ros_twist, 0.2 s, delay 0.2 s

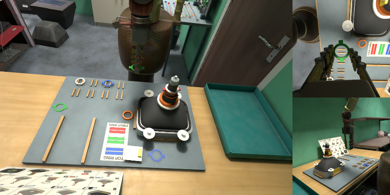R 503 24 993, -1 0 -100, 98 19 -1, 42. Base. Camera 1040 96 1400, -66 -1 -75, -13 99 10

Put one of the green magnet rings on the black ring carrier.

twist: {linear: {x: 0.116, y: 0.150, z: 0.143}, angular: {x: 0.00, y: 0.01, z: 0.05}}
gripper: {position: 0.034}
cmd_vel: {linear: {x: 0.000, y: 0.000}, angular: {z: 0.00}}
